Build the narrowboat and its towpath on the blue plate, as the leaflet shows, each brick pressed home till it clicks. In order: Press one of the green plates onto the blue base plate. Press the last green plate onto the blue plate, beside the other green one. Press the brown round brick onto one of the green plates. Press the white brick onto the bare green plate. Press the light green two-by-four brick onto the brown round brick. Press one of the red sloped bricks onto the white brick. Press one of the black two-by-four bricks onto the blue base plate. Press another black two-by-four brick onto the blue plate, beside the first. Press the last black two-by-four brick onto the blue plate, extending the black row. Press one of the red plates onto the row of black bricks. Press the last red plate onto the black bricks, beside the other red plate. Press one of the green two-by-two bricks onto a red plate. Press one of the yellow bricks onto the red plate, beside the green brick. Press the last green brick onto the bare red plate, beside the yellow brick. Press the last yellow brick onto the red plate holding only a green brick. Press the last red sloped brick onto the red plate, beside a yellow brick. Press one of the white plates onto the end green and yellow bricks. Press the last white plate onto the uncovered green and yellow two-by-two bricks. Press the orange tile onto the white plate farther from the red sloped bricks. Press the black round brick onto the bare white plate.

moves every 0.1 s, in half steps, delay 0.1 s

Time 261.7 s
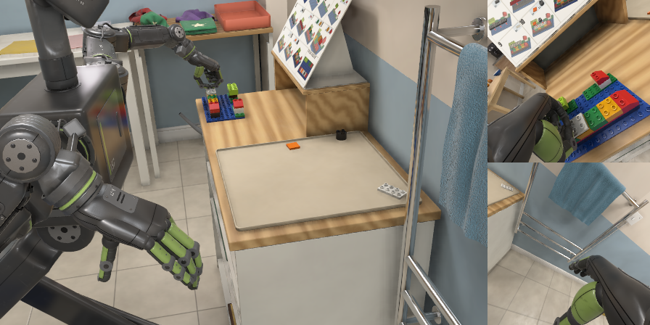C528 R463613385500600500600500500096t515488623i521606624m504606625r487607622l472604602e387615366 L466658681501600500401501487000t518460604i520449605m506456572r490460564l478461558e393597626

L500520500r500500502
L496530498i498493504
L496540498t500503503i498493504
L497542500t500504504i498493506
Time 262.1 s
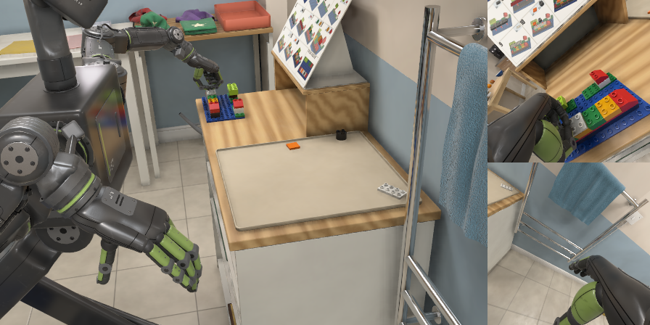C528 R463613384500600500600500500096t515488623i521606624m504606625r487607622l472604602e387615366 L466659681503600500401503486000t517460603i519446604m506456574r490460566l478461559e393598626

L497544500t500504504i498494505
R504496507 Lt501500502i500499503m500500499r500500499l501500499
L497540500t501496500i500503501m500500497r500500497l501500497
L501520501t502491497i501508499
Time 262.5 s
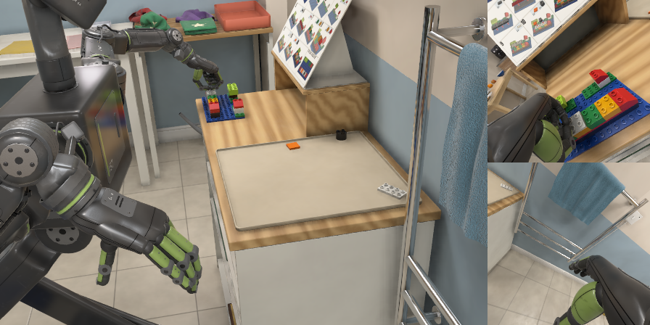C528 R463613384500600500600500500096t515488623i521606624m504606625r487607622l472604602e387615366 L466660681504600500401504486000t517459602i520445602m506456573r490460565l479461558e393599626

L506500500t503488495i502511497m500500497r500500497l501500497
L506486500t502489495m500500497r500500497
L503478500t500505503i499495504m500500502r500500502l500500503
L501478499t500505503m500500502r500500502
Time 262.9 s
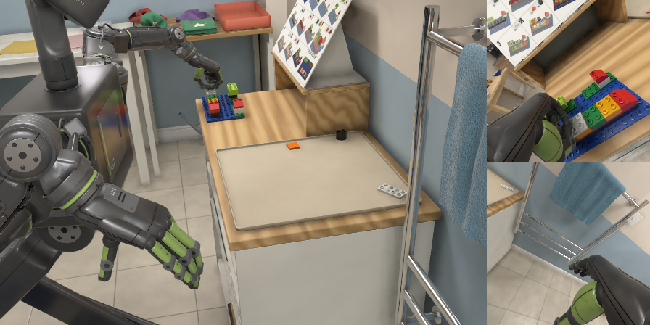C528 R463613385499600499600501500096t515488623i521606624m504606625r487607622l472604602e387615366 L467658681501600500401501487000t518458604i519447605m506456570r490460562l479461556e393598626

Lm500500502r500500502
Lm500500502r500500502
hold
L501492499t500509500i499492500m500500502
L504470496t499519500i498482500
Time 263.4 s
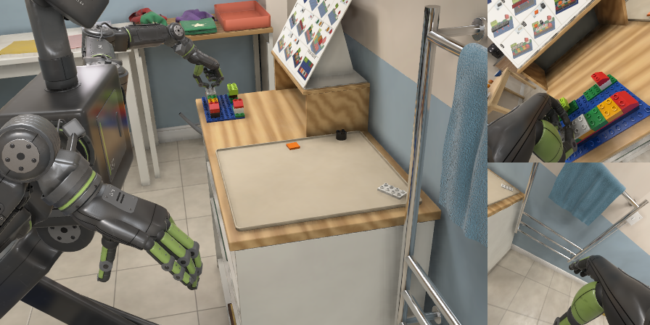C528 R463613385500600500600500500096t515488623i521606624m504606625r487607622l472604602e387615366 L466656681501600500401501487000t518463607i519442608m506456573r490460566l479461559e393597626

L511452485t498517501i498484500
L528452453500498500500t499510500
L546464426497496500500
L557480411497494500500
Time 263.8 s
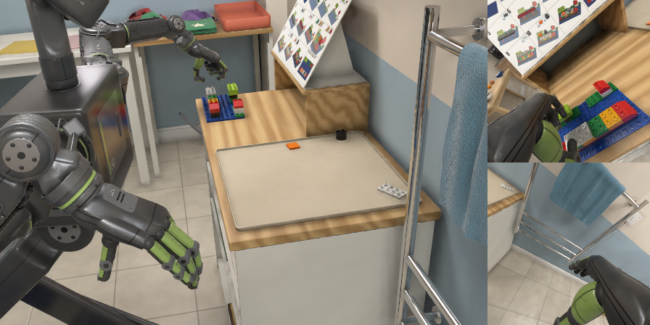C528 R463613385500600499600500500096t515488623i521606624m504606625r487607622l472604602e387615366 L469648677501600500401501486025t516481607i516425608m506456574r490460566l479461559e391594625

L557492408497494500500
L557498405497494500500
L557498405496492498500
L558500407496492498500
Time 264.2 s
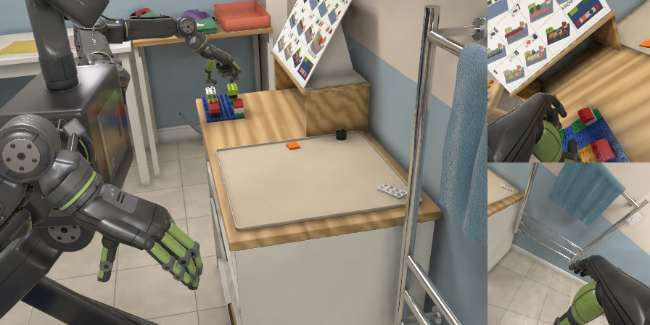C528 R463613385500600499600500500096t515488623i521606624m504606625r487607622l472604602e387615366 L482646655501600498402501481026t517482607i516424608m506456574r490460566l479461559e390588623

L558500407494492500500
L558500407494492500500
L558498407496492498500
L557500405496490498500
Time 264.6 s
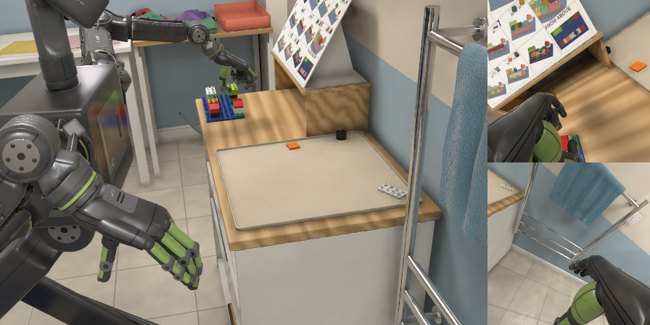C528 R463613385500600500600500500096t515488623i521606624m504606625r487607622l472604602e387615366 L493646637502600495403501476026t517482607i516424608m506456574r490460566l479461559e394586624

L558500407494490500500
L558500407494490500500
L560500408496490498500
L560500408496490498500
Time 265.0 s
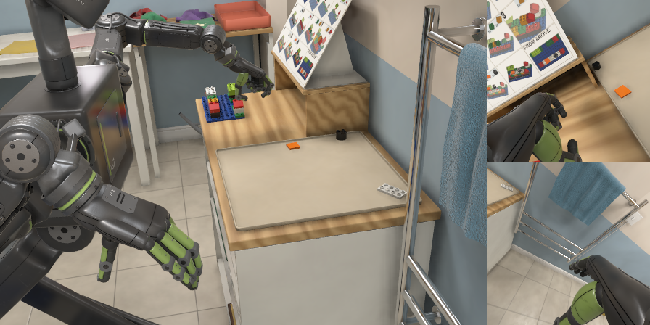C528 R463613385500600500600500500096t515488623i521606624m504606625r487607622l472604602e387615366 L505646617503600492405500469026t516482607i516424608m506456574r490460566l479461559e405591627

L561500407494490500500
L562500408496490498500
L564500410496490498500e607572481
L565500411496490498500
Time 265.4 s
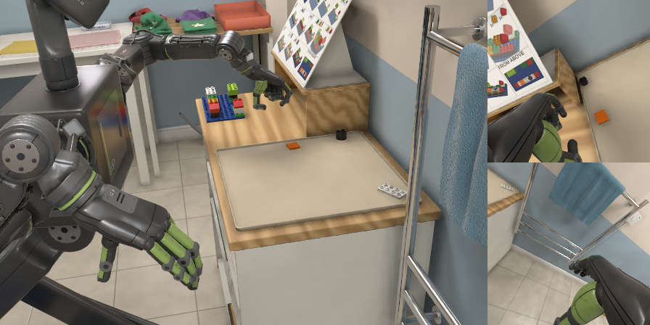C528 R463613385500600500600500500096t515488623i521606624m504606625r487607622l472604602e387615366 L519646595505599489408501461026t517482607i516424608m506456574r490460566l479461559e430611627

L566500413496490498500
L565502414496490498500
L568500414497490497500
L569500416497490497500
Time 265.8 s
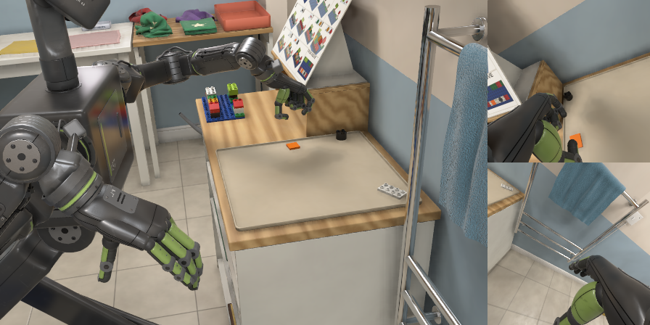C528 R463613384500600500600500500096t515488623i521606624m504606625r487607622l472604602e387615366 L533646576507599486411500454026t516482607i516424608m506456574r490460566l479461559e453621617

L568500417497490497500
L568500417497490497500
L569498418497490497500
L569498418497490497500e569496421
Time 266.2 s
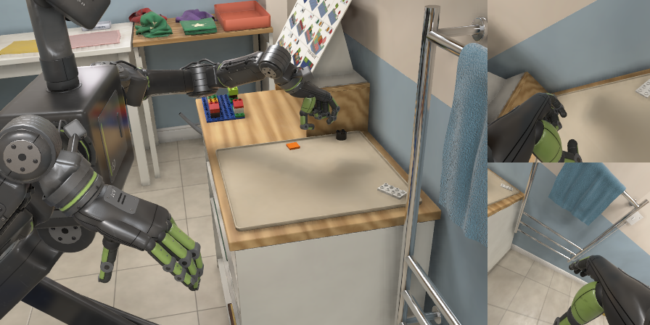C528 R463613384500600500600500500096t515488623i521606624m504606625r487607622l472604602e387615366 L547646560510598484415500448026t516482607i516424608m506456574r490460566l479461559e467625605

L569498418496490496500
L570498420496492496500
L569500421497492497500
L569498421497492497500
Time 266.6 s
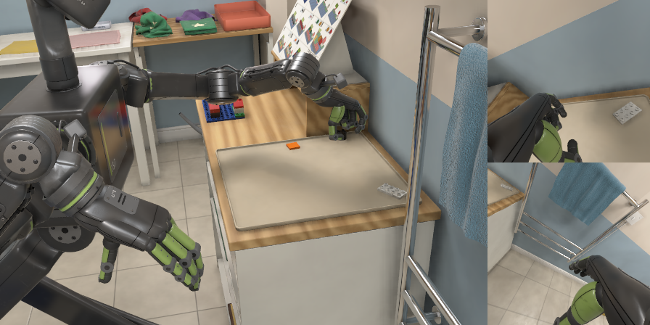C528 R464613384499600500600501500096t515488623i521606624m504606625r487607622l472604602e387615366 L562646542512598482418500442026t516482607i516424608m506456574r490460566l479461559e482623586

L568502420496492496500
L566516424497494494500
L558536433499494496500
L543562453497494497500
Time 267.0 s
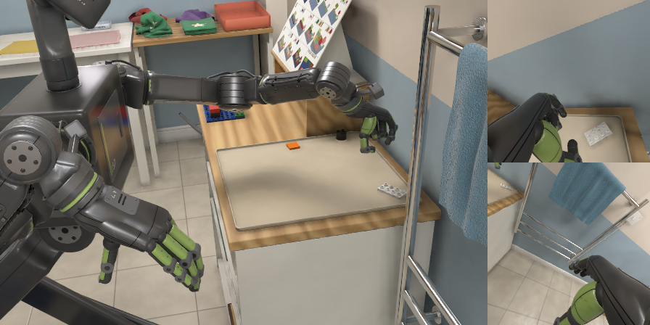C528 R464613384499600500600501500096t515488623i521606624m504606625r487607622l472604602e387615366 L577648525514597481422499438026t516482607i516424608m506456574r490460566l479461559e491620564

L525576474497496497500
L510570493
L501548501
L499524501
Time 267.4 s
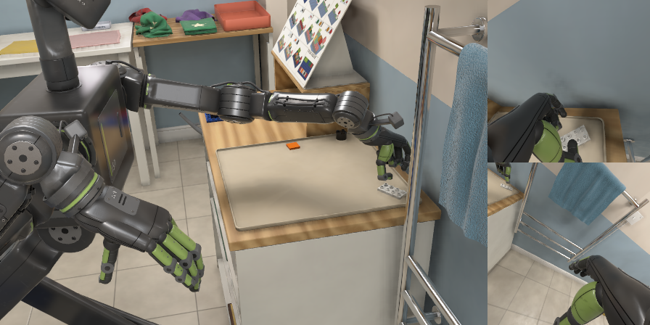C528 R464613384499600500600501500096t515488623i521606624m504606625r487607622l472604602e387615366 L583662517516597480423499436026t516482607i516424608m506456574r490460566l479461559e491623552

L499506501
hold
hold
hold
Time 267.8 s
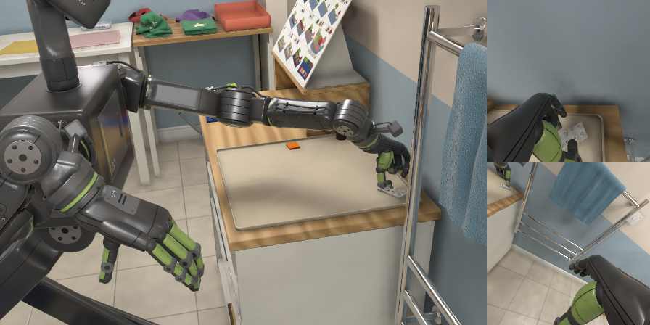C528 R464613384499600500600501500096t515488623i521606624m504606625r487607622l472604602e387615366 L583665517516597480423500436026t516482607i516424608m506456574r490460566l479461559e491625552

hold
L497498506e501494507
hold
L497496506
hold
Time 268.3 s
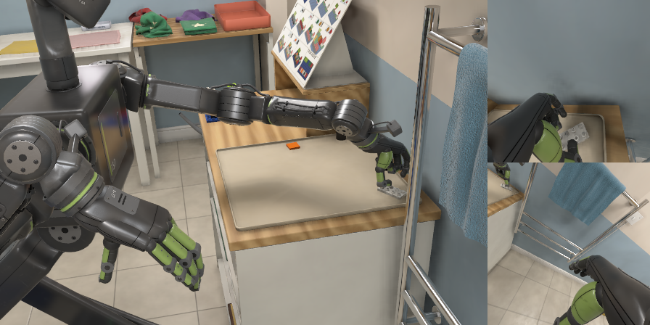C528 R464613384499600500600501500096t515488623i521606624m504606625r487607622l472604602e387615366 L583665518516597480423500436026t516482607i516424608m506456574r490460566l479461559e491624553

hold
hold
L494522500500498500500
L492544497
L493542498
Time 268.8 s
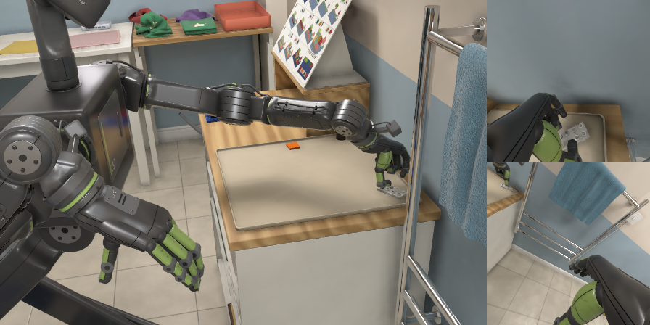C528 R464613384499600500600501500096t515488623i521606624m504606625r487607622l472604602e387615366 L583666518516597480424500435026t516482607i516424608m506456574r490460566l479461559e491625553

L497524500
L499510501
hold
hold
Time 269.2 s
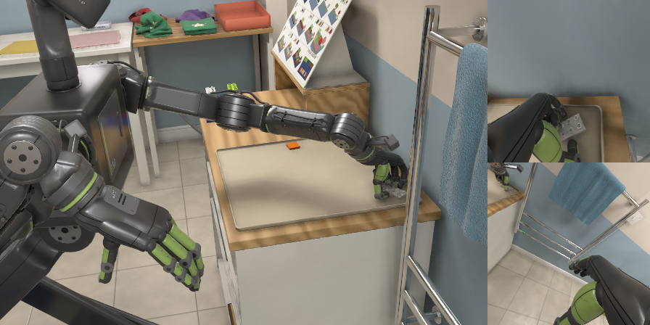C528 R463613384499600500600501500096t515488623i521606624m504606625r487607622l472604602e387615366 L582673517517597480424500435026t516482606i516424608m506456574r490460566l479461559e490628552

hold
Lt500495500i500505500
hold
Li500505500
Li500505500
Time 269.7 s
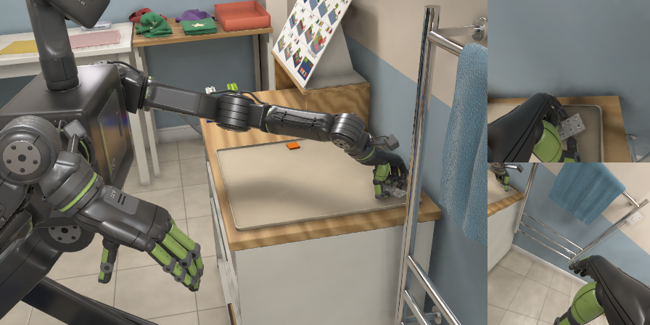C528 R463613384499600500600501500096t515488623i521606624m504606625r487607622l472604602e387615366 L582673517516597480424500435021t517479606i517429608m506456574r490460566l479461559e490628552

Li500505500
Lt500501500i501505500
Lt500503500i501505500
Lt500499500i500501500
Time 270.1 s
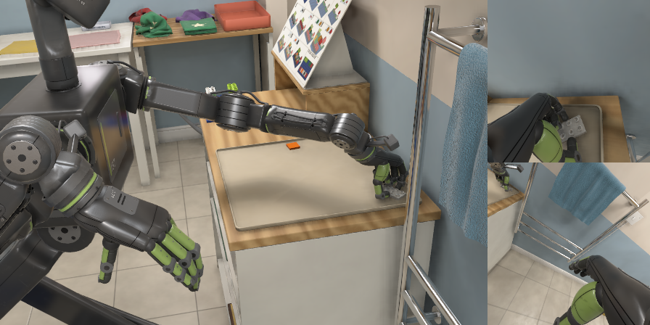C528 R463613384499600500600501500096t515488623i521606624m504606625r487607622l472604602e387615366 L582673517516597480424500435018t517479606i518434608m506456574r490460566l479461559e490628552

Lt500496500i500501499m500500499r500499499l500500499
Lt500493499i500503498m500500497r500500497l500500497
Lt500495499l501500497
Lt500495499i501506498m500500497r500500497
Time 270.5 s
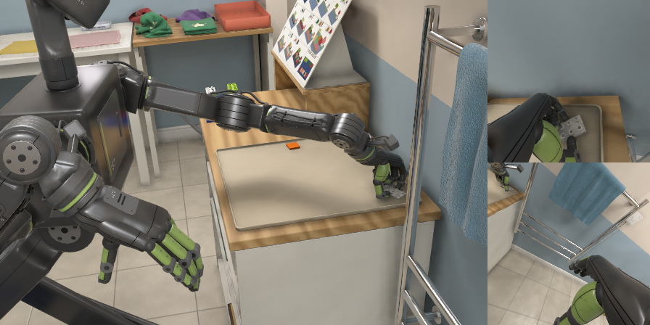C528 R463613384500600500600500500096t515488623i521606624m504606625r487607622l472604602e387615366 L582673517516597480424500435016t517476607i517434608m506456572r490460564l479461557e490628552

Lt500496499m500500497r500500497l501499498
Li501506498m500500497r500500497l500500498
Lm500500497r500500497l500500498
L501492504m500500497r500500497l500500498
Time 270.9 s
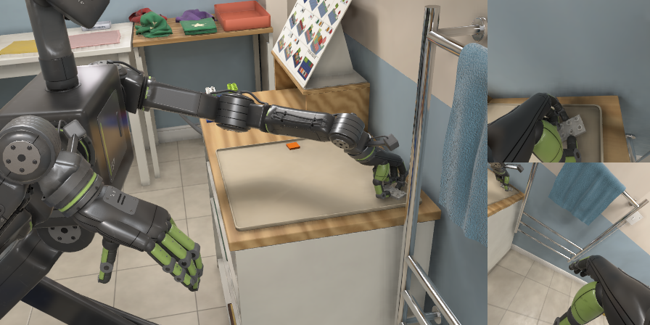C528 R463613384500600500600500500096t515488623i521606624m504606625r487607622l472604602e387615366 L582673517516597480424500435016t517476607i517434608m506456569r490460560l479460555e490628552

L501474504
L498446504t500498498i501505498m500500497r500499498l500499498
L496418504499502499500t499499498i500504498m500499498r499498499l500499499
L485404516499504499500m500499500r499498500l500499500
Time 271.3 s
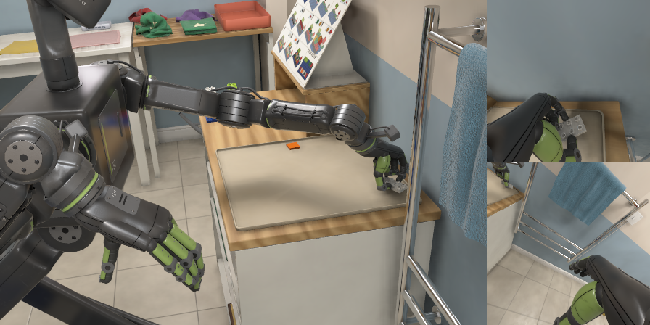C528 R464613384499600500600501500096t515488623i521606624m504606625r487607622l472604602e387615366 L582665517516597480424500435016t517476607i517434608m507456565r491460558l479460552e490626553

L469410537500506500500i501504499m500500502r500499502l500500502
L452434557500506500500r500500502
L438466575500506500500e474512602
L429490583499508501500t500498499i501505498e462518610
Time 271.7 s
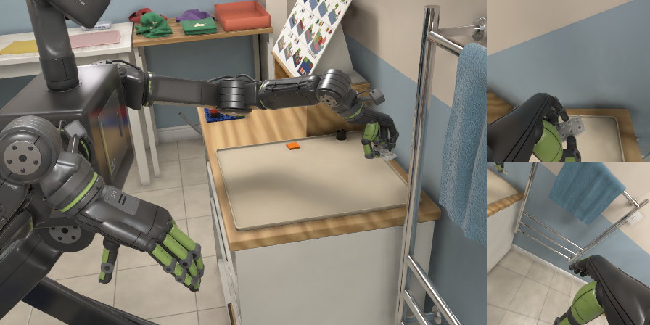C528 R464613384499600500600501500096t515488623i521606624m504606625r487607622l472604602e387615366 L574649526517596480421501438016t517476606i518434608m506456567r490459559l478459554e490623565

L428498584499510501500r500499499l501500499e452520605
L428500584499510501500t500497499i501506498m500500499e444518599
L428502584500510503500i501506497m500499498r500499498l500499498e439510596
L427502586500510503500t500497498m500500497r500499498
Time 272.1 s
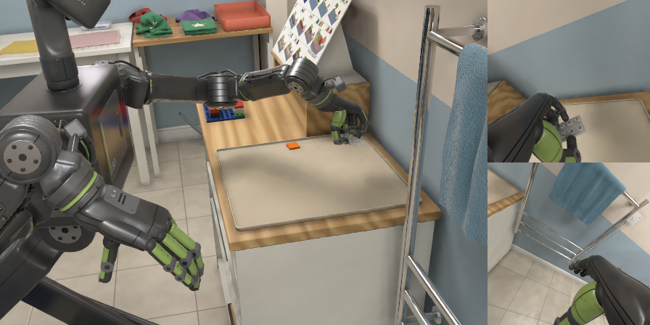C528 R464613384499600500600501500096t515488623i521606624m504606625r487607622l472604602e387615366 L559648544516596478418501443016t517476607i518434608m507456566r490458559l479459553e480627588

L428502587499510501500m500500498r500499498
L428502587499510501500m500500498l500500499
L429502586499512501500
L429500586499512501500i500505498
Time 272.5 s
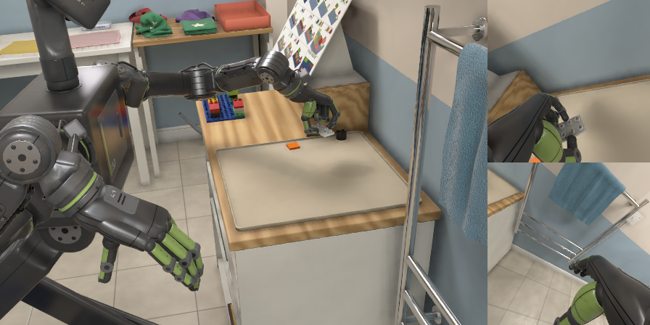C528 R463613384499600500600501500096t515488623i521606624m504606625r487607622l472604602e387615366 L544648562515596477414501449016t517475607i518433608m507455563r490457557l478458551e463627607

L431500587499510501500i500506498
L432498586497510500500t499499499i500505499m500500501l501500501
L432498586497512500500i501504498m500500502r500501501
L434498587499512501500t499500499m500500503r500501502l501501502
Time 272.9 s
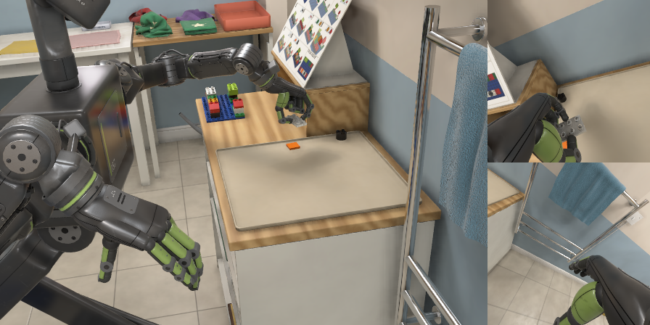C528 R463613384500600500600500500096t515488623i521606624m504606625r487607622l472604602e387615366 L529648580513596475410501457016t517475607i517433609m507455563r490457557l478459552e441620622

L435500589499510501500i501504498m500501503r500501503l500501502
L436500588497510500500m500501503l500501502
L436500588497510500500
L436498588499510499500e414416489
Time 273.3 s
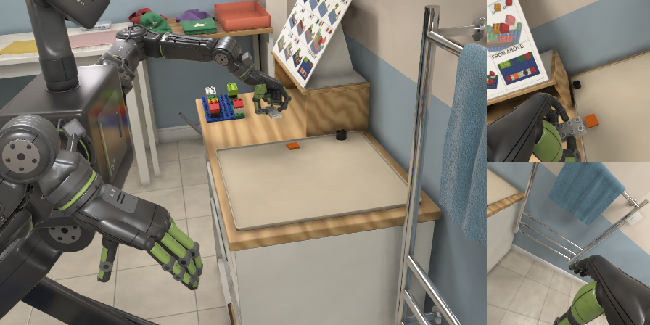C528 R463613385500600500600500500096t515488623i521606624m504606625r487607622l472604602e387615366 L513648601510596473406500466016t517476607i518434608m507456567r490458560l478460554e412595628

L438498589500510500500e426434484
L439496593499510499500t500498499i501504499m500500499e436454483
L439498591500510500500t500497499i501505499r500500499l500499499e446476485
L441500589500508500500i501505498m500499498r500500498
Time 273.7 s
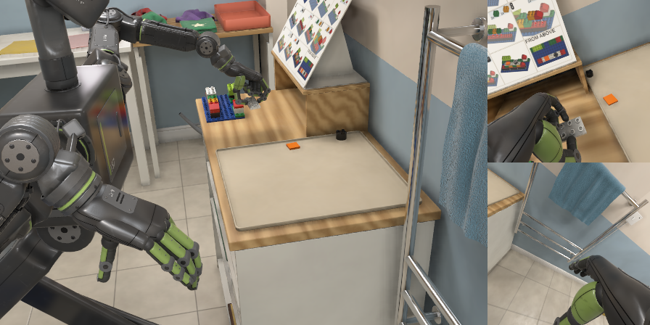C528 R463613384500600500600500500096t515488623i521606624m504606625r487607622l472604602e387615366 L501648618509596472404501472016t517476607i518434608m507456567r490458560l478460554e401585625

L439502588499510501500t500496498i501506497m500499498l500499498
L439500588499510501500t499498498i500505498r499499498
L441500586500510500500
L441500586500508500500m500500499
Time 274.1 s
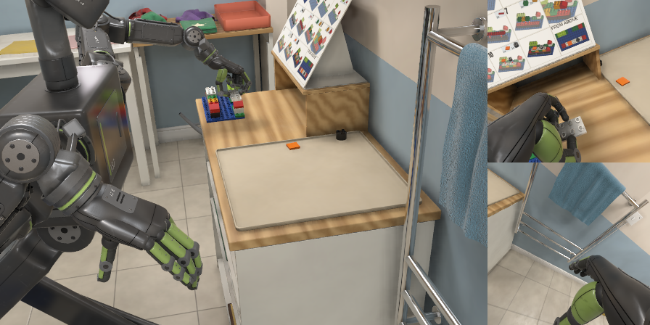C528 R463613385500600500600500500096t515488623i521606624m504606625r487607622l472604602e387615366 L487648637507595471402501478016t517475607i518434609m507455565r490458557l478459552e391587623

L439500588500508500500
L442506585501508501500
L445516579501506501500t500498499
L457528563
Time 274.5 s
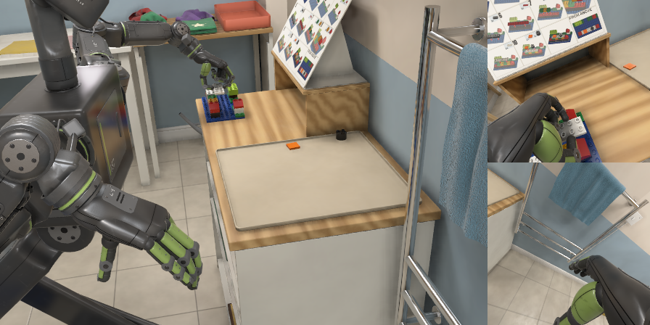C528 R463613385500600500600500500096t515488623i521606624m504606625r487607622l472604602e387615366 L474649655506595471401501483016t517476607i517434609m507455564r490457557l478459552e388592623

L477536537t500497498i501506497
L491530514i501507497m500500499r500500499l500500499
L500514503t499499499i501505498
Li501504498m500500501r500500501l501500501
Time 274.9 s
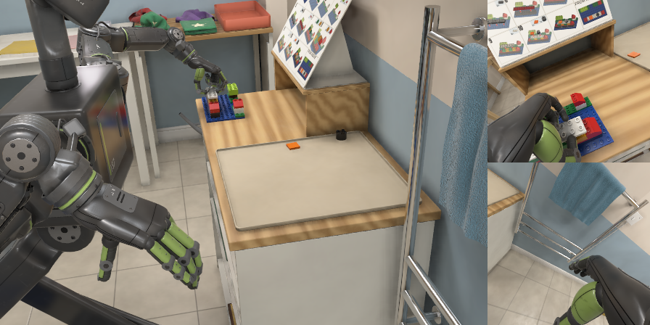C528 R463613385500600500600500500096t515488623i521606624m504606625r487607622l472604602e387615366 L469656663506595470401501484016t517475607i517433609m507455564r490457557l478459552e390596625

Lm500500503r500501503l501501502
Ll501501502
Lm500501503l501501502
hold
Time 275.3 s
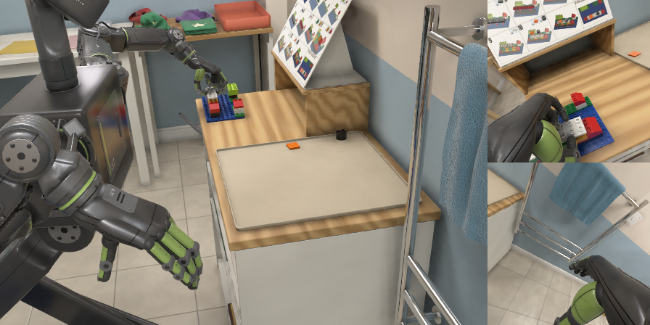C528 R463613385500600500600500500096t515488623i521606624m504606625r487607622l472604602e387615366 L469656663506595471401501484016t517476607i518434608m507456567r490459559l479460554e390596625

L503498494
hold
L503498497
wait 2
L501502501490502501500
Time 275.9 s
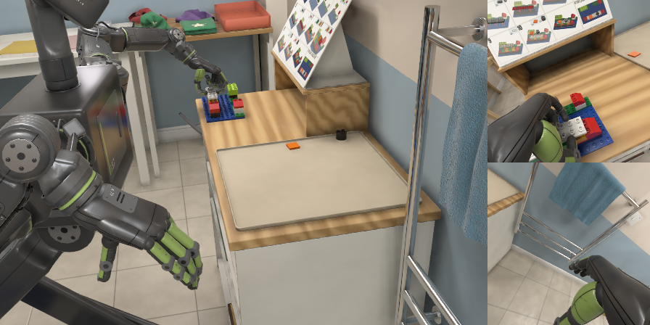C528 R463613385500600500600500500096t515488623i521606624m504606625r487607622l472604602e387615366 L469656662506595471401501484016t517476607i518434608m507456568r490459560l479460554e390595624

L501508504482502501500
L501512504479502500500
L501510504482500501500
L503508503487500501500
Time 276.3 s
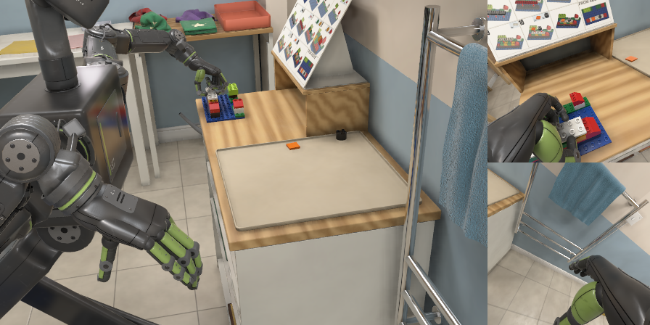C528 R463613385500600500600500500096t515488623i521606624m504606625r487607622l472604602e387615366 L469657663505592461401499485016t517476607i518434608m507456568r490459560l479460554e395598626

L504506502496500501500
L507504502
hold
L499500499
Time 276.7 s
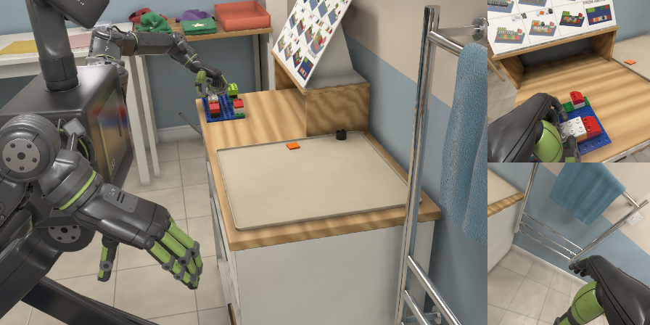C528 R463613385500600500600500500096t515488623i521606624m504606625r487607622l472604602e387615366 L469659663505589456401498485016t517476607i518434608m507456568r490459560l479460554e398600627

L494500497
L496500498
L501500501e499512501
L507500502t500498498i500504499e504510502
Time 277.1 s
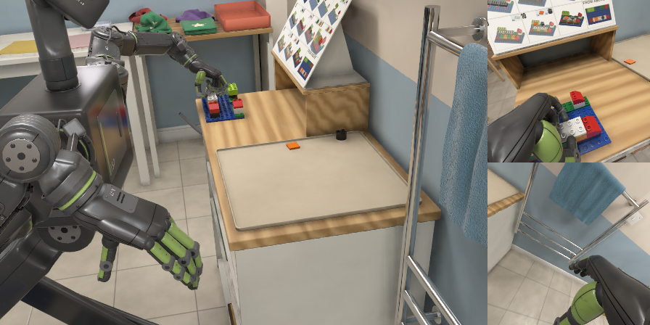C528 R463613385500600500600500500096t515488623i521606624m504606625r487607622l472604602e387615366 L469659663505590456401498485016t517476607i518434608m507456568r490459560l479460554e397600627

L510500502i500505499m500499499l500499499
L504500499t500499498i500504499
L500500497
Lt500498499
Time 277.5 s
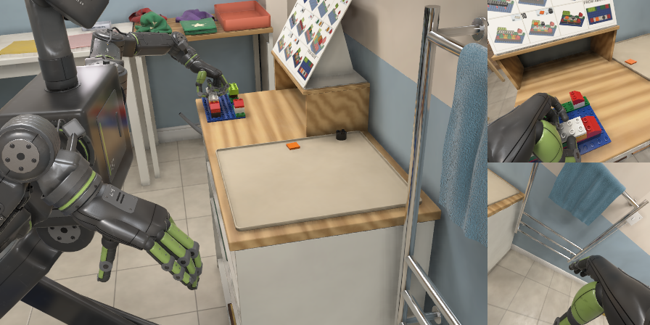C528 R463613385500600500600500500096t515488623i521606624m504606625r487607622l472604602e387615366 L470659664505590456401498485016t517476606i517434608m507456567r490458559l478459554e398601627

L499500499l501501501
hold
Ll501500500
Li501504499m500500499r500500499l500499499
Lt500499500i500501500m500500499
L501498499t500501500i500499500m500500501r500500501l500501500
L501494499t499504501i499497500m500500501r500500501l500501501
L501490499t499505500i499496500
